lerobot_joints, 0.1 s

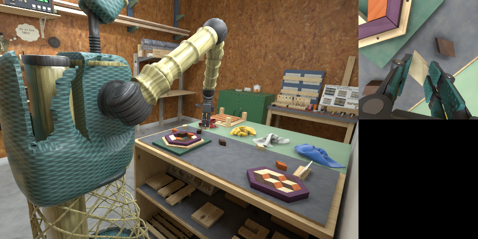R joints 128 5 28 92 -35 -46 100, 789 -31 111, -1 -1 -100, 86 51 -1, 34. Torso joints 595. Base. Camera -304 -841 508, 69 68 -27, 71 -70 4
{"j1.pos": 128.0, "j2.pos": 5.0, "j3.pos": 27.5, "j4.pos": 92.4, "j5.pos": -35.3, "j6.pos": -46.2, "j7.pos": 100.0, "grip.pos": 30, "t1.pos": 595.3, "forward.pos": 0.0, "left.pos": 0.0, "turn_left.pos": 0.0}

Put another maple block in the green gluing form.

{"j1.pos": 130.4, "j2.pos": 6.0, "j3.pos": 29.8, "j4.pos": 98.8, "j5.pos": -39.0, "j6.pos": -44.7, "j7.pos": 95.3, "grip.pos": 25, "t1.pos": 595.3, "forward.pos": 0.1, "left.pos": 0.0, "turn_left.pos": 0.0}
